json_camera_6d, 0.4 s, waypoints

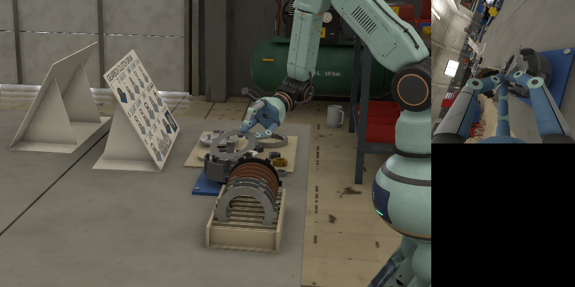R 78 -31 1869, -61 48 -63, 17 86 49, 7, tips 0 -6 146, 12 8 147, -12 7 147. Base. Camera 644, 1 -96 -29
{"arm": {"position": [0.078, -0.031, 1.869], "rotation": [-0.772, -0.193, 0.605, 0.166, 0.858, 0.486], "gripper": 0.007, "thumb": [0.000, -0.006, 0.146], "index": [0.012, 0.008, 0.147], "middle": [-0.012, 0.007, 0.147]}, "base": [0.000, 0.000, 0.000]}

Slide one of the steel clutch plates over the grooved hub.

{"arm": {"position": [0.077, -0.028, 1.869], "rotation": [-0.772, -0.194, 0.605, 0.166, 0.857, 0.488], "gripper": 0.000, "thumb": [0.000, 0.007, 0.138], "index": [0.009, -0.004, 0.143], "middle": [-0.009, -0.004, 0.142]}, "base": [0.000, 0.000, 0.000]}
